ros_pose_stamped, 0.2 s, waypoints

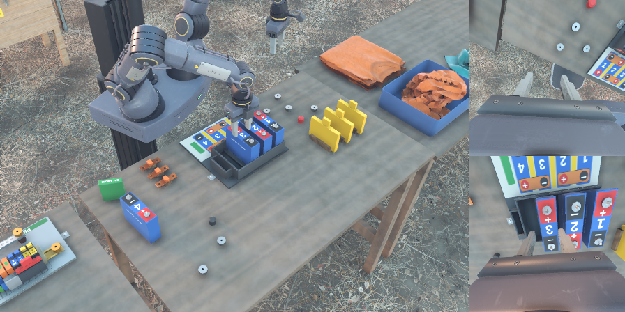R 449 -94 150, 0 1 -100, 38 93 1, 47. L 371 331 217, 0 0 -100, 0 -100 0, 58. Base. Camera 994 -1105 1213, -34 60 -72, 87 49 0
right_pose: {position: {x: 0.4494, y: -0.0938, z: 0.1504}, orientation: {x: 0.194, y: 0.981, z: 0.003, w: 0.001}}
right_gripper: {position: 0.0468}
left_pose: {position: {x: 0.3713, y: 0.3309, z: 0.2166}, orientation: {x: -1.000, y: 0.001, z: 0.000, w: 0.002}}
left_gripper: {position: 0.0577}
base: {forward: 0.0000, left: 0.0000, turn_left: 0.000}

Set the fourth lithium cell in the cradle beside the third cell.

right_pose: {position: {x: 0.4410, y: -0.1222, z: 0.1849}, orientation: {x: 0.292, y: 0.956, z: 0.003, w: 0.001}}
left_pose: {position: {x: 0.3711, y: 0.3310, z: 0.2168}, orientation: {x: -1.000, y: 0.001, z: 0.000, w: 0.003}}
base: {forward: 0.0000, left: 0.0001, turn_left: 0.000}
